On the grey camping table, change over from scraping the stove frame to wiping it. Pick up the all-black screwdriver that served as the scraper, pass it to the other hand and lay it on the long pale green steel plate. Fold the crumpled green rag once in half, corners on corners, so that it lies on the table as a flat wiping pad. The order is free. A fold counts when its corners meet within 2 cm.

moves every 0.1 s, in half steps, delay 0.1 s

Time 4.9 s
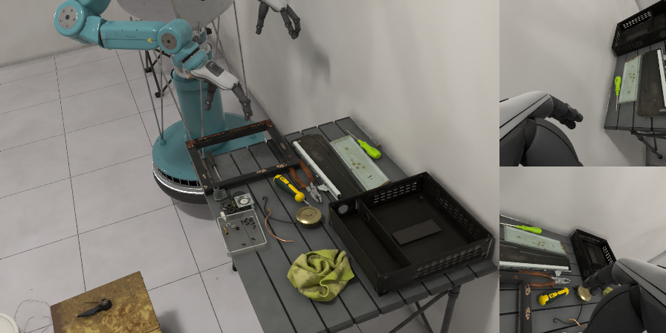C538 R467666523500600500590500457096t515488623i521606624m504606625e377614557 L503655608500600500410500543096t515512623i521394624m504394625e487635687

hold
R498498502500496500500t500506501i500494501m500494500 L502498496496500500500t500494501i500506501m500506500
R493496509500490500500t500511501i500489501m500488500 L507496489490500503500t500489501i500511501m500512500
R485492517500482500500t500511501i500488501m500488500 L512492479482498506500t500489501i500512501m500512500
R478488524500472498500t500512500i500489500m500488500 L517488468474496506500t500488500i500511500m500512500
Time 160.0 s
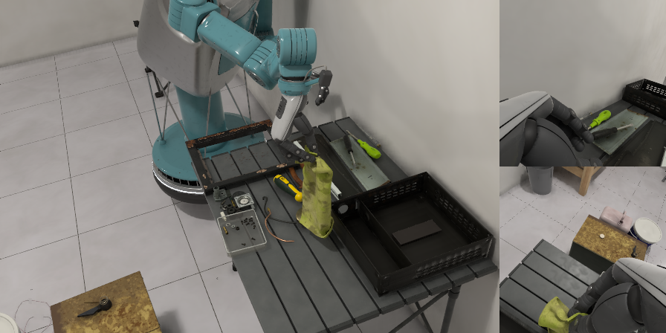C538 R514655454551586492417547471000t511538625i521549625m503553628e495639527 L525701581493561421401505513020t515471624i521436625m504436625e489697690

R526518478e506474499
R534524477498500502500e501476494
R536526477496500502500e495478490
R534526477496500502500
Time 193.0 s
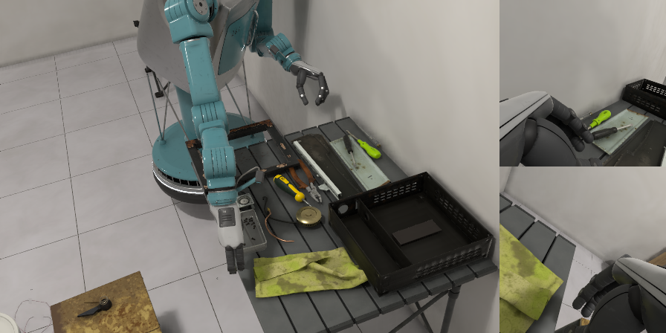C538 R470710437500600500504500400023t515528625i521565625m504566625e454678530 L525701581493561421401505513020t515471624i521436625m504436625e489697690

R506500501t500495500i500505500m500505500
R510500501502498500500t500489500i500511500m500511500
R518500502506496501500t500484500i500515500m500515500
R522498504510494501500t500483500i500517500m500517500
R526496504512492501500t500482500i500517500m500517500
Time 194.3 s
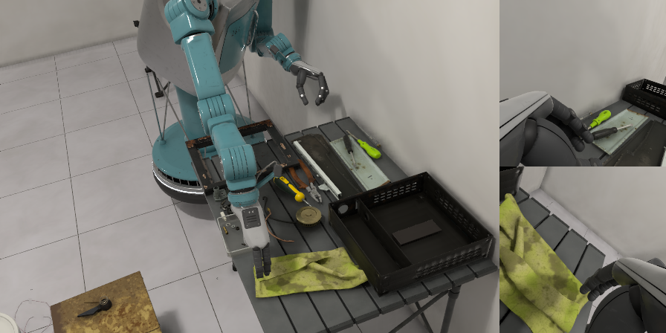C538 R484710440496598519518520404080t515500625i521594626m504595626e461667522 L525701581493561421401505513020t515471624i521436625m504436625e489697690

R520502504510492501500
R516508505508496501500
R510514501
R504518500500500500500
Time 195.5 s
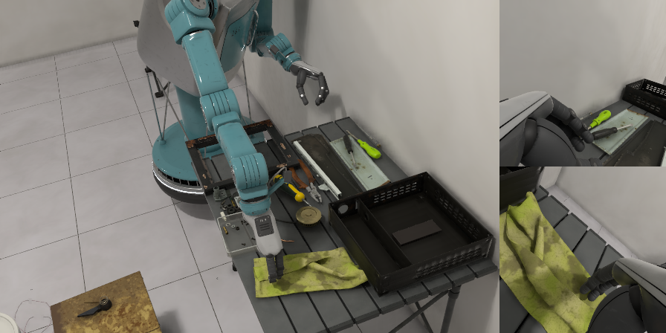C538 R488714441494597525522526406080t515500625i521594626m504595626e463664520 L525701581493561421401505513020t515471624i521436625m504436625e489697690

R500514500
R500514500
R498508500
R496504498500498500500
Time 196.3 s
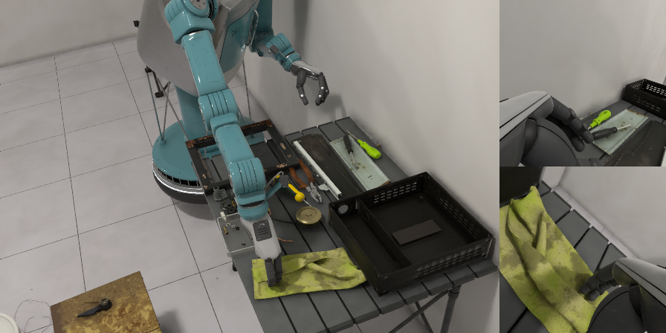C538 R486717440493597524526525407080t515500625i521594626m504595626e462664519 L525701581493561421401505513020t515471624i521436625m504436625e489697690

R485502489498488498500
R487502491500490498500
R492500495500494500500
hold
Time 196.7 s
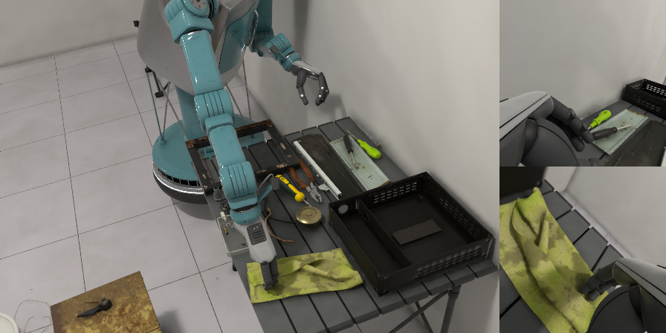C538 R483717438492597523533524409080t515500625i521594626m504595626e460663518 L525701581493561421401505513020t515471624i521436625m504436625e489697690

R498500498
hold
hold
hold
R498500498502504500500
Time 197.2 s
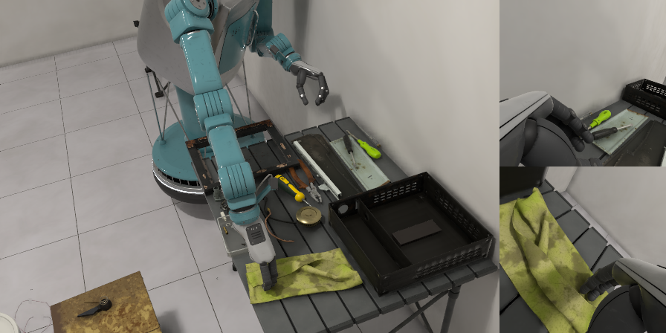C538 R483717438491597523533524409080t515500625i521594626m504595626e459662517 L525701581493561421401505513020t515471624i521436625m504436625e489697690

R494498495504506502500
R494496495504506502500
R498496498504502502500
R500496504508500503500
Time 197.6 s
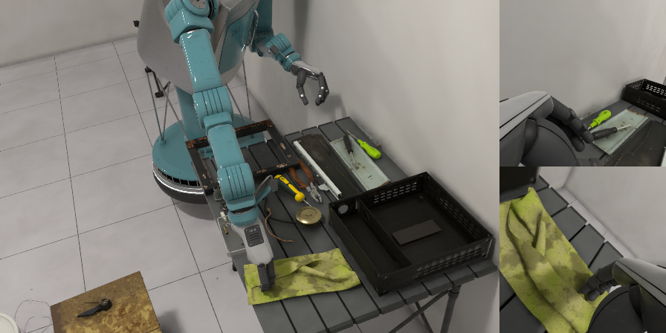C538 R482717437491596526530527409080t515500625i521594626m504595626e460659515 L525701581493561421401505513020t515471624i521436625m504436625e489697690

R499494506512500505500
R495494512512500505500
R496496518510500503500
R496498522508500501500
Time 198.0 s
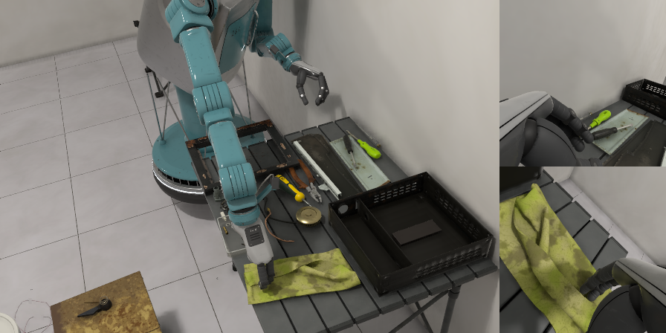C538 R481716439489594533529535411080t515500625i521594626m504595626e460655513 L525701581493561421401505513020t515471624i521436625m504436625e489697690

R496500528
R495500531
R493500531
R491500531
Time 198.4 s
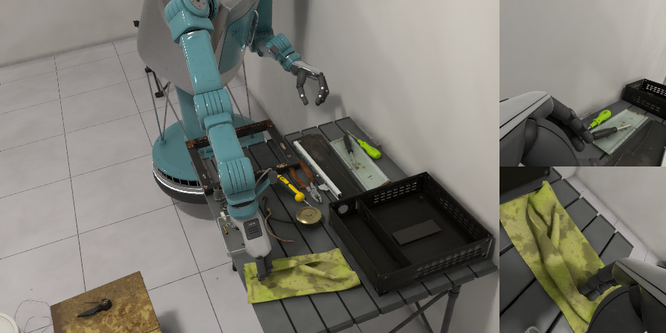C538 R480715446488593535529537412080t515500625i521594626m504595626e459665519 L525701581493561421401505513020t515471624i521436625m504436625e489697690

R493502533
R493500531
R495500531
R493500531
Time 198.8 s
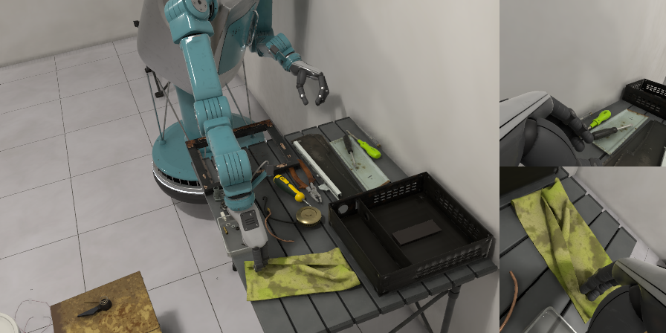C538 R478715452489593535529537412080t515500625i521594626m504595626e457672524 L525701581493561421401505513020t515471624i521436625m504436625e489697690

R492500529
R494498529e502520522
R496496526
R496488522498500500500
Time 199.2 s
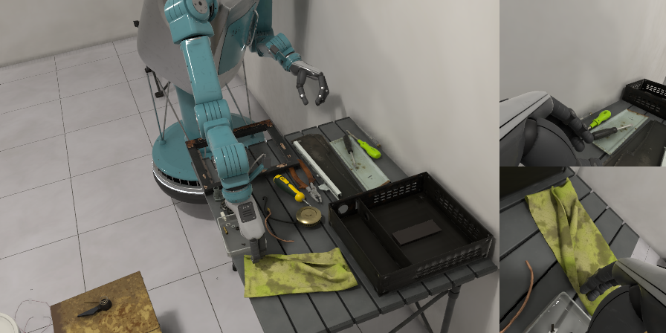C538 R477715458489593535529537412080t515500625i521594626m504595626e457676528 L525701581493561421401505513020t515471624i521436625m504436625e489696690

R495480516494500499500
R499484510
hold
hold
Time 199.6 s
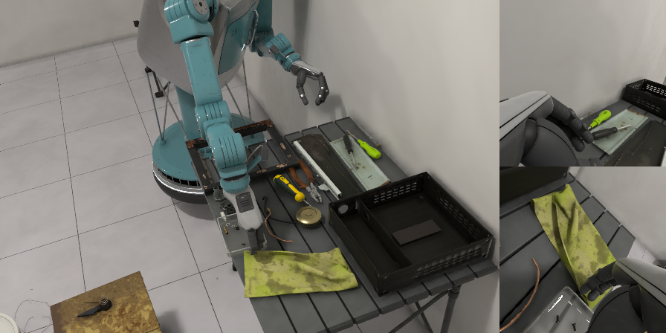C538 R477712460489594532529534411080t515500625i521594626m504595626e456679532 L525701581493561421401505513020t515471624i521436625m504436625e489696690

R500500500
hold
R502496500t500504500i500495500m500495500
R504488502t500509500i500490500m500489500
R510478501t500510500i500489500m500488500
R518470500498500500500t500509500i500489500m500488500
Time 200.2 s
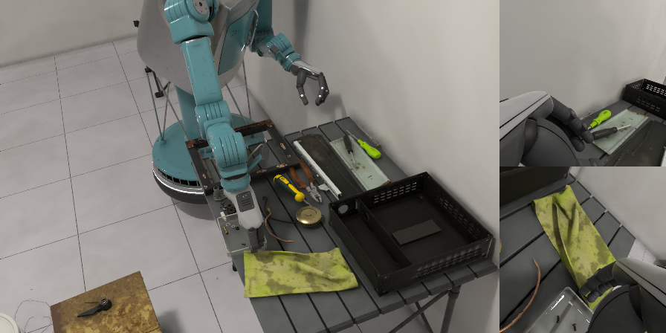C538 R477711461489594532529534411071t515504625i521589626m504589626e456679532 L525701581493561421401505513020t515471624i521436625m504436625e489696690

R530474495492502499500t500509500i500489500m500488500
R541488490484504495500t500509500i500488500m500487500
R547500484479504494500t500509500i500488500m500489500
R549506482477504494500t500510500i500494500m500494500
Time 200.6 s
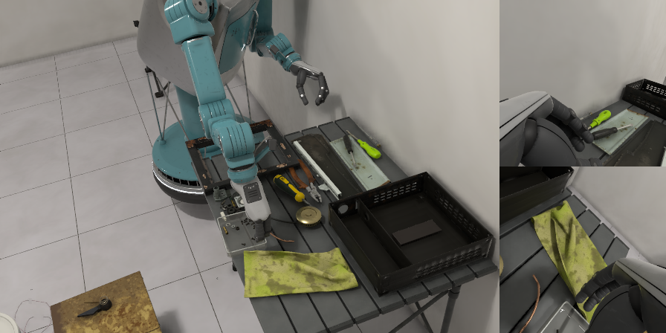C538 R483706460491596527529528408044t515515625i521574626m504573626e459678532 L525701581493561421401505513020t515471624i521436625m504436625e489696690

R551506482475506494500t500500499m500499499
R551506482475506492500t501509498i500492498m500495498
R551506482475504492500t500503500i500498500m500499500
R550508480477504494500t500504500
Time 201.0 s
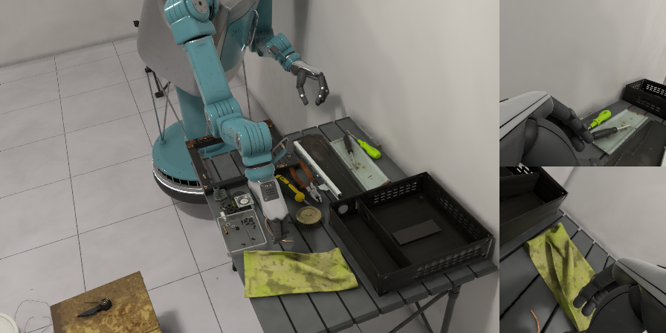C538 R495708454497600508526509404025t515525624i521564625m504565624e464681537 L525701581493561421401505513020t515471624i521436625m504436625e489696690

R551508482477506494500t500503500i500499500m500499500
R551508482475506494500t500502500i500501500m500501500
R545506484479504494500
R533504487486502495500m500501500
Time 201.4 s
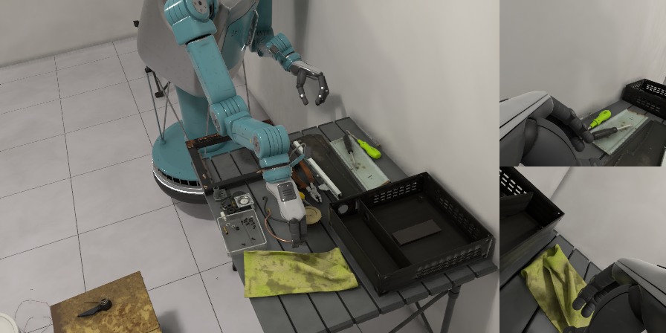C538 R504709450501600494523494403022t515527624i521564625m504565625e467681539 L525701581493561421401505513020t515471624i521436625m504436625e489696690

R520502494490502497500
hold
hold
hold
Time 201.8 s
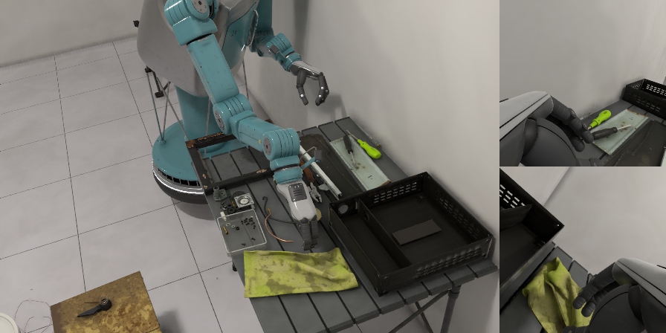C538 R509710449503599486521486403024t515527624i521566625m504566625e469681541 L525701581493561421401505513020t515471624i521436625m504436625e489696690

hold
hold
hold
R498500498
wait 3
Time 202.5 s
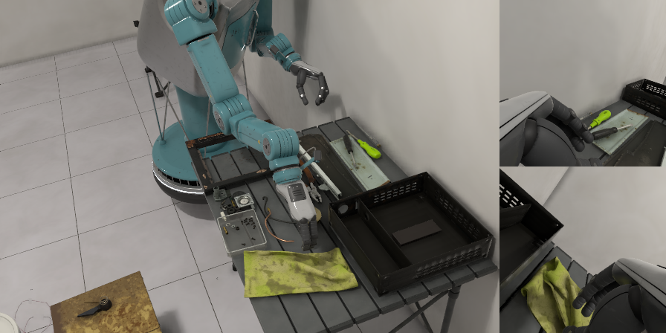C538 R509710448503599486521486403024t515527624i521566625m504566625e469681541 L525701581493561421401505513020t515471624i521436625m504436625e489696690

R491502493504500502500
R481504484508500501500
R467506471512500503500
R457508462516500503500
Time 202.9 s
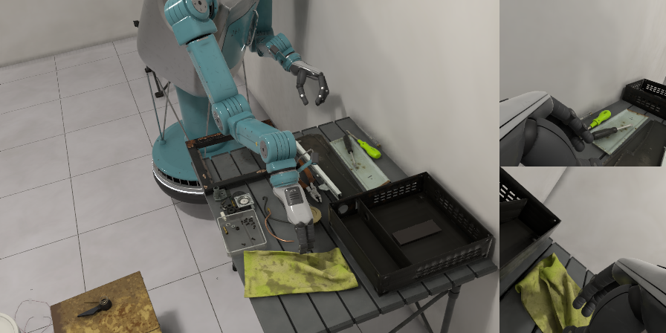C538 R506710446502599490521490403024t515527624i521566625m504566625e468680539 L525701581493561421401505513020t515471624i521436625m504436625e489696690

R452506454518500502500
R450508456520500504500
R461514465516500505500
R472520476510500503500
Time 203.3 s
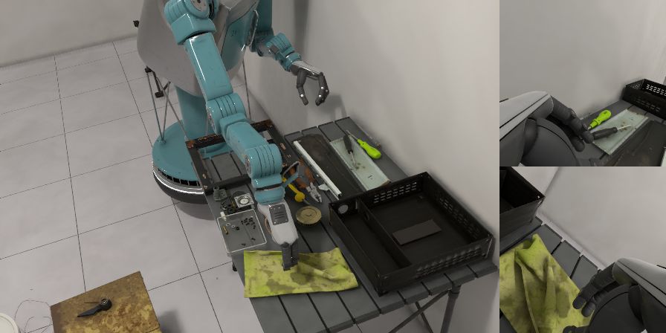C538 R496712438499600504521504402024t515527624i521566625m504566625e465672528 L525701581493561421401505513020t515471624i521436625m504436625e489696690

R487526487
R496528494
R500524500
R498518500
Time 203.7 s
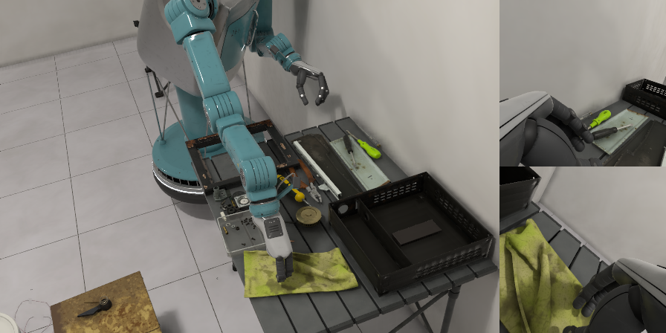C538 R494718435498600507521507402024t515527624i521566625m504566625e464668523 L525701581493561421401505513020t515471624i521436625m504436625e489696690

R500512500
R500506498
R498502498500498500500
R494500495
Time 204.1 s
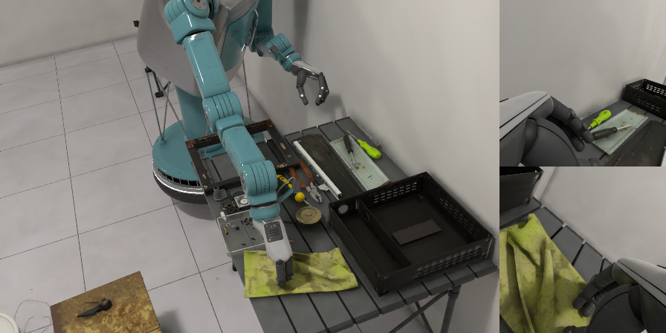C538 R494720435498600506521507402024t515527624i521566625m504566625e464668523 L525701581493561421401505513020t515471624i521436625m504436625e489696690

R489500491500496500500
R487500489500494500500
R485500489500494500500
R485500487500494500500
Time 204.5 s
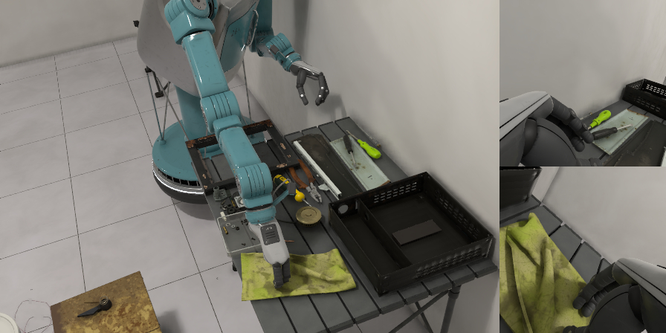C538 R491720433498600506525507403024t515527624i521566625m504566625e463667522 L525701581493561421401505513020t515471624i521436625m504436625e489696690

R489500489500494500500
R493500493
R496500496
hold
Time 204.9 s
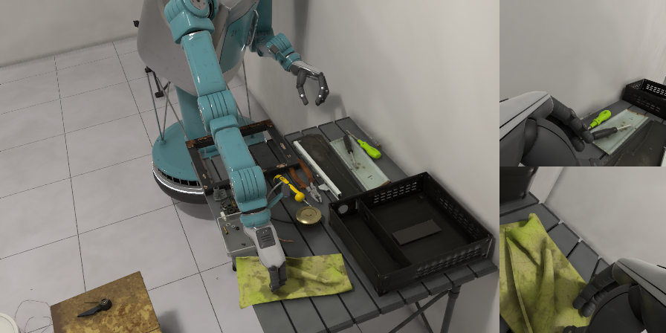C538 R489720431497600506528507404024t515527624i521566625m504566625e461665520 L525701581493561421401505513020t515471624i521436625m504436625e489696690

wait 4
R502502502
hold
hold
R500500500
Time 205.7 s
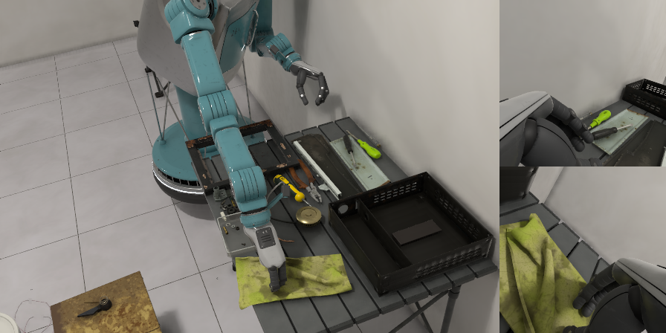C538 R489720432497600506527507404024t515527624i521566625m504566625e461665520 L525701581493561421401505513020t515471624i521436625m504436625e489696690

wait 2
R504500498500496500500
R508500497500494500500
R512500495500492500500
R515500493500490500500i500501500
R513500493500490500500
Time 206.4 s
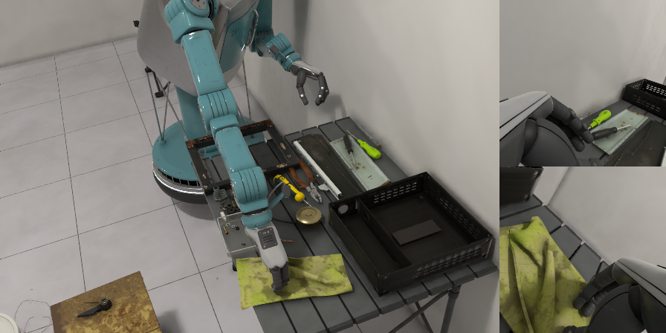C538 R491720431497600506531507405024t515527624i521566625m504566625e462663519 L525701581493561421401505513020t515471624i521436625m504436625e489696690

R510498495500492498500
R506490498
R502478500
R502460502
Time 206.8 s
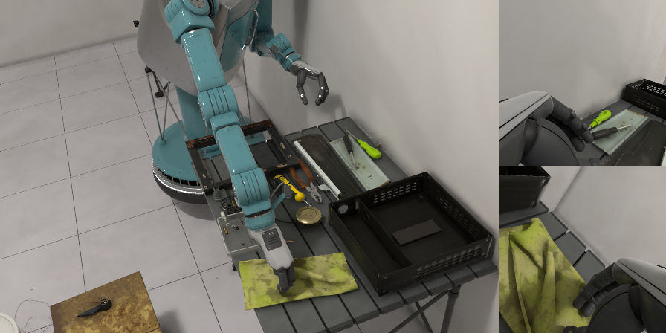C538 R493718430498600506536506407024t515528624i521567625m504566625e463660517 L525701581493561421401505513020t515471624i521436625m504436625e489696690

R506450503500502500500
R521456512498512500500i500499500
R540472521494522501500
R557490529492528499500
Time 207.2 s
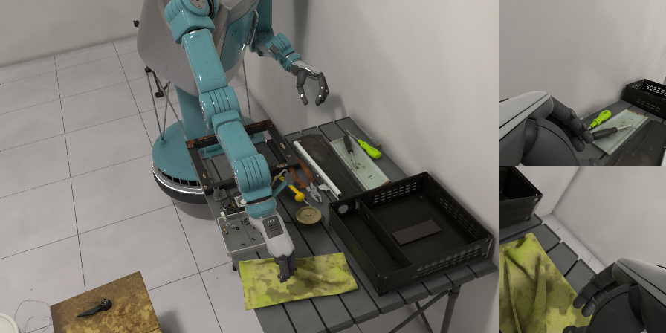C538 R496709432498600505531505405024t515528624i521566625m504566625e465664521 L525701581493561421401505513020t515471624i521436625m504436625e489696690

R565498533490532499500
R567500534490534499500
R565500535490534499500
R553500528492526499500
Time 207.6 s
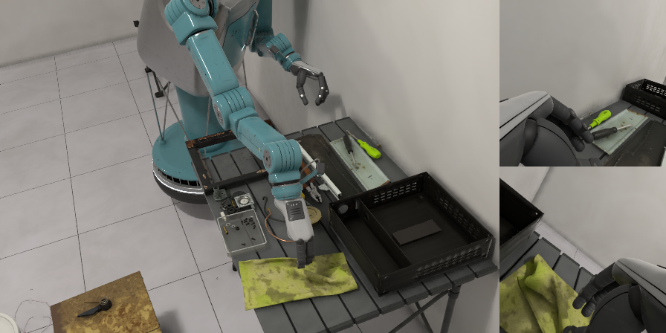C538 R508709437499600499511499401024t515528624i521566625m504566625e472668527 L525701581493561421401505513020t515471624i521436625m504436625e489696690

R536500517494518499500
R517500507
hold
R502502502
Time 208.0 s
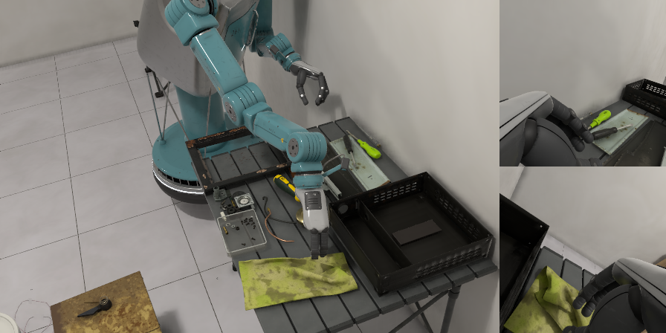C538 R515709441500600494497494400024t515528624i521566625m504566625e478668530 L525701581493561421401505513020t515471624i521436625m504436625e489696690

hold
hold
R498506498494502501500
R498510498488504501500t500509498i500494498m500498499
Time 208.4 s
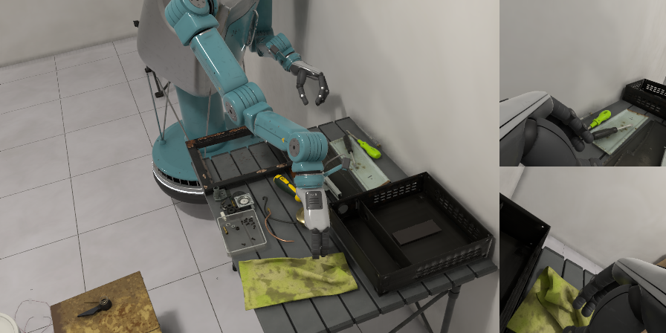C538 R516709441500600494497494400024t515528624i521566625m504566625e478668531 L525701581493561421401505513020t515471624i521436625m504436625e489696690

R498520500480508502500t500502500i500498500m500498500
R496524498474510502500t500506499i500497500
R496524498476508502500t501516495i500490497m500495498
R500516498484504501500t500501500i500499500m500499500
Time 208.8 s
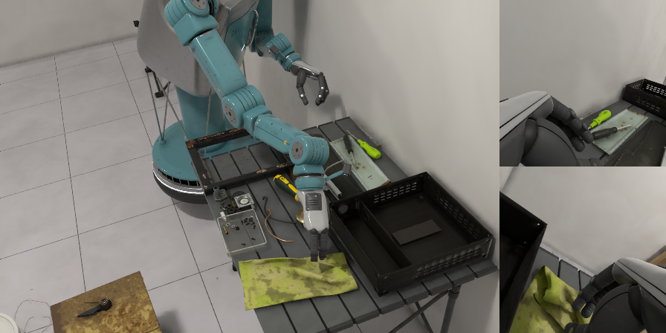C538 R515713440498598479492479403015t515534623i521562625m504564625e476674535 L525701581493561421401505513020t515471624i521436625m504436625e489696690

R500508500492502501500t501507498i500495498m500497499
Rt499490503i500506502m500501502
Rm500501501
hold
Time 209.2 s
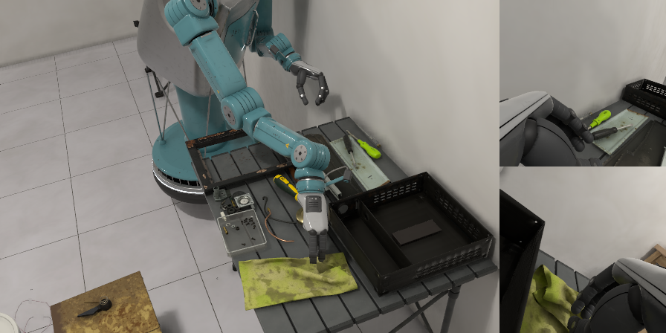C538 R515714440497597474490474404006t516539622i521558624m504562624e476675536 L525701581493561421401505513020t515471624i521436625m504436625e489696690

Rt500496501
R498502498500502500500t500496500i500503500m500502500
R498506496500504500500
R498512496500504500500t500498500m500502500
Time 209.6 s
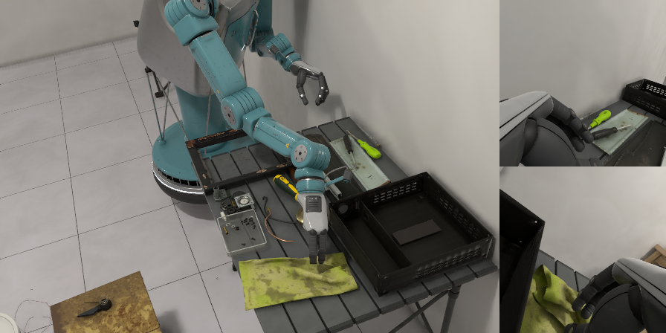C538 R515715440497597474490474404018t515530624i521563625m504564625e476674536 L525701581493561421401505513020t515471624i521436625m504436625e489696690

R498518498500504500500
R498522498
R500518498
R500510500
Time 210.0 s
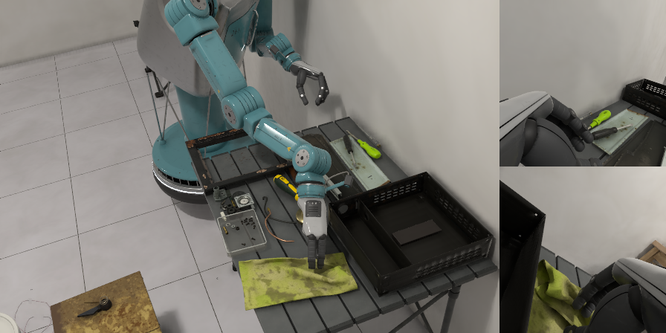C538 R514718439496597474487474404022t515528624i521565625m504565625e476673535 L525701581493561421401505513020t515471624i521436625m504436625e489696690

hold
hold
hold
R500502498t500505500i500496500m500495500
R500502496
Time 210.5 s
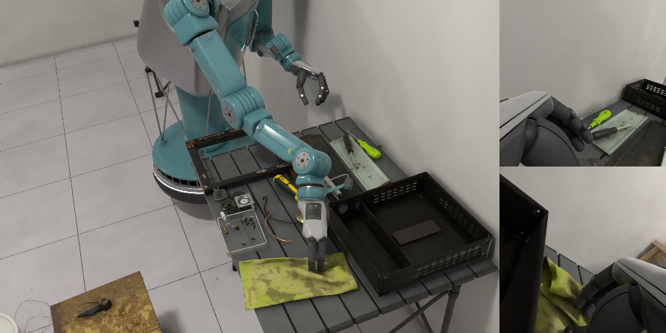C538 R514719439496597474487474404022t515528624i521565625m504565625e476673535 L525701581493561421401505513020t515471624i521436625m504436625e489696690

R499502494t500505500i500496500m500495500
R499502494t500504500i500496500m500495500
R499502494t500504500i500496500m500495500
Rt500504500i500495500m500495500
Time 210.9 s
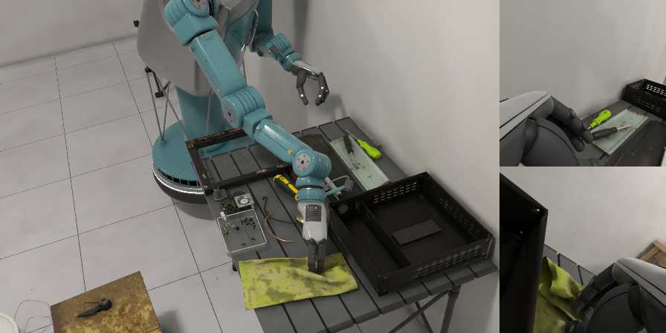C538 R514720438496597474487474404010t515535624i521560625m504558625e476672534 L525701581493561421401505513020t515471624i521436625m504436625e489696690

R500500496t500504500i500495500m500495500
R500500496t500504500i500495500m500495500
Rt500504500i500495500m500495500
Rt500505500i500494500m500495500
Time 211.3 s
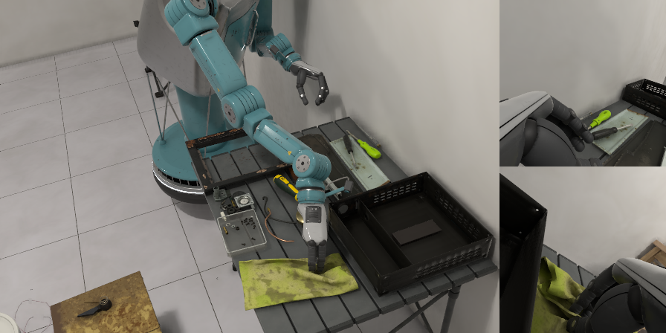C538 R514720438496597474487474404000t515539625i521554626m504552626e477672533 L525701581493561421401505513020t515471624i521436625m504436625e489696690

Rt500506500i500493499m500494500
Rm500497499
R500502500t502518494i498488496m501493496
Rt503532486i497480491m501488493
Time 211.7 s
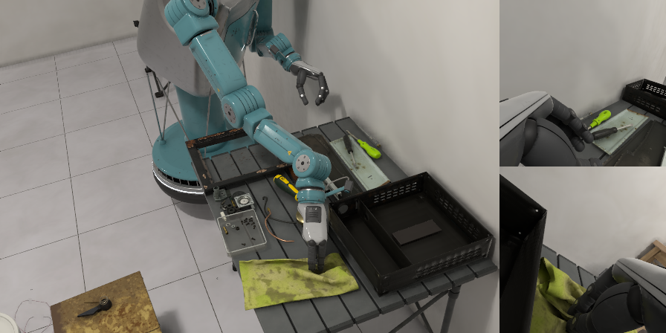C538 R514720438496597474487474404000t515538626i522551626m504550627e477672533 L525701581493561421401505513020t515471624i521436625m504436625e489696690

Rt505541478i497474486m501484491
hold
R500498504500498500500m502487492
R501494508502496500500t505539479
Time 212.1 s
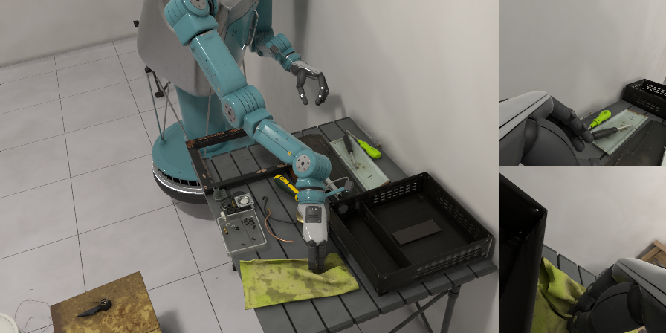C538 R514720438496597474488474404000t515541625i521551626m504548626e477672533 L525701581493561421401505513020t515471624i521436625m504436625e489696690

R503488514502492500500
R506486518504488500500e498518520
R506488520504488500500
R504492518504488500500
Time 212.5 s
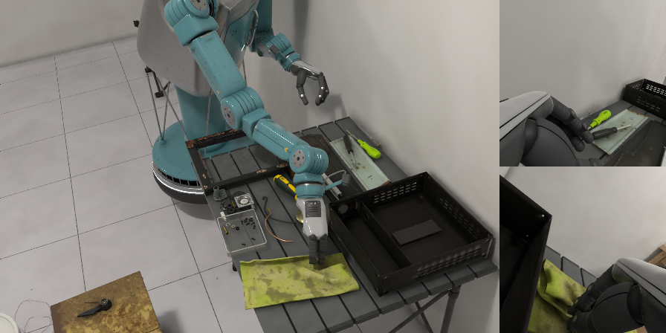C538 R515717441498597476494476403000t515541625i521551626m504548626e476675536 L525701581493561421401505513020t515471624i521436625m504436625e489696690

R502498520504486500500
R502504520502486500500
R500508520502486500500
R500508518502488500500
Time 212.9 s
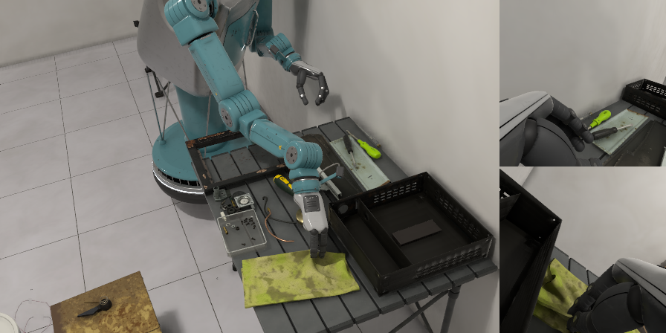C538 R516717445500598478503478403000t515541625i521551626m504548626e473678539 L525701581493561421401505513020t515471624i521436625m504436625e489696690

R499508514502492500500
R501506510502494500500
hold
hold
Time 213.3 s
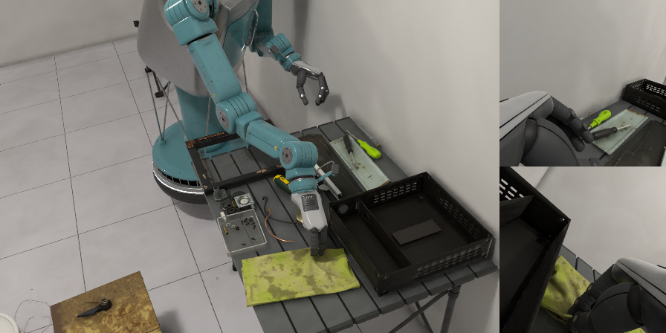C538 R515719448502598479509479403000t515541625i521551626m504548626e471681542 L525701581493561421401505513020t515471624i521436625m504436625e489696690

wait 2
R500502502t505537481i497476488m502488493
R499502506t503523489i498487494m501497496
R499502508t501500497i500507500m501511499
R499500508t500487499i500515501m500518500
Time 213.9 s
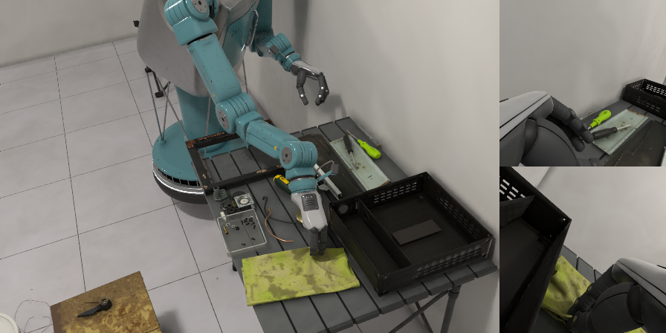C538 R515719448502598479509479403000t515541625i521551626m503548625e471681542 L525701581493561421401505513020t515471624i521436625m504436625e489696690

R499500508t500485500i501515499m501516501
R499498508t500487501m500511501
R499498510t500495500i500503499m500503500
R501494512t500499500
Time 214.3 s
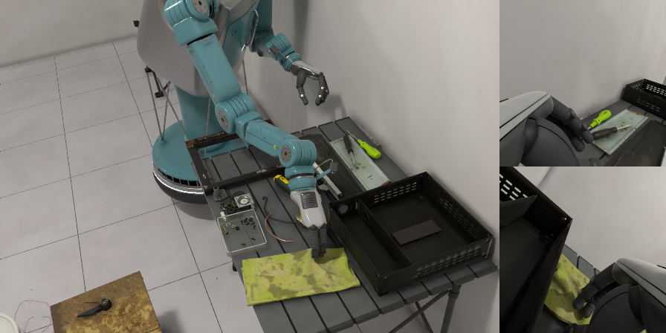C538 R515719450502598479509479403025t515527624i521567625m504567625e470683544 L525701581493561421401505513020t515471624i521436625m504436625e489696690

R500492518e489510507
R498486522e478512506
R496474520e482510506
R495464516e490506505 L500500500
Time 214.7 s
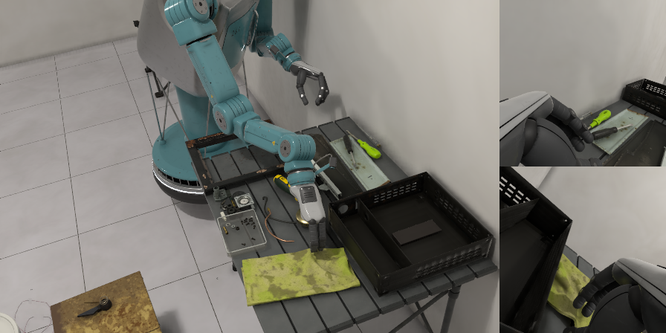C538 R515717453502598479509479403025t515527624i521567625m504567625e468685545 L525701581492561421401505513020t515471624i521436625m504436625e489696690

R487466509504494502500
R474474502508486501500
R461482495512480503500
R455490490516478503500
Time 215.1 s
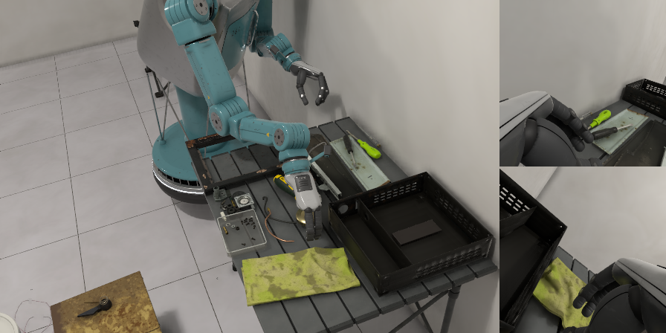C538 R511710456502598483515483403025t515527624i521566625m504567625e463685544 L525701581493561421401505513020t515471624i521436625m504436625e489697690

R461494489514482503500
R471496492508486501500
hold
R496500498502498500500
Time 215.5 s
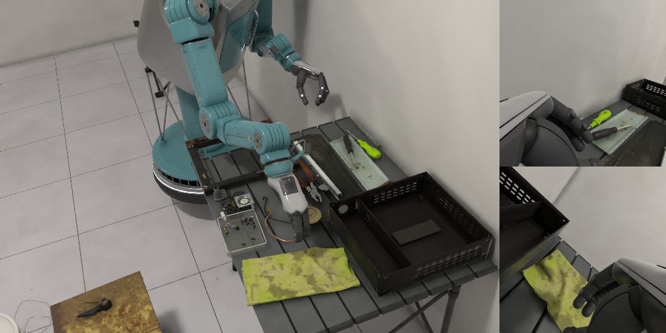C538 R504709454502600491527490404025t515527624i521566625m504567625e458685540 L525701581493561421401505513020t515471624i521436625m504436625e489697690

hold
hold
hold
R492498501504502502500t500494500i500506500m500506500
R480498502508502501500t500489500i500512500m500512500
